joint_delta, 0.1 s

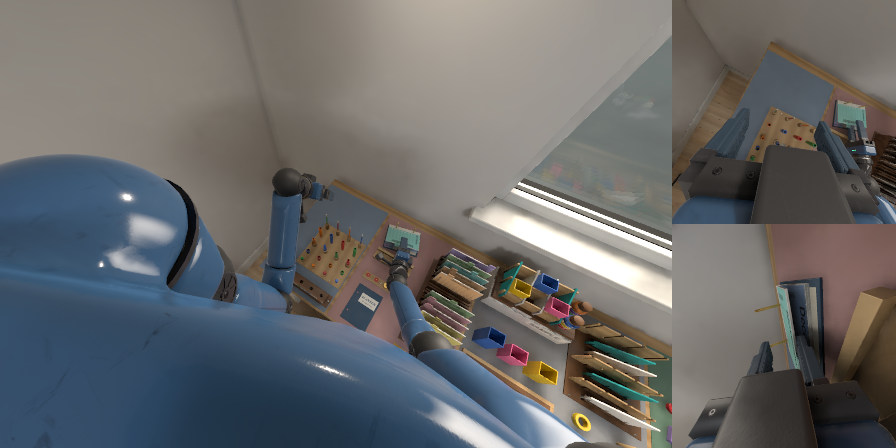R joints -24 14 37 43 26 56, 610 -48 808, 94 10 -32, -32 -3 -95, 37. L joints 16 2 129 9 -97 -3, 510 300 1083, 57 0 -82, 13 -99 9, 94. Torso joints 785. Base. Camera 92 29 1695, 47 22 -86, 43 -90 0

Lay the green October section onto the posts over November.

R493458573561483437500 L500499501500500500500 B500500500
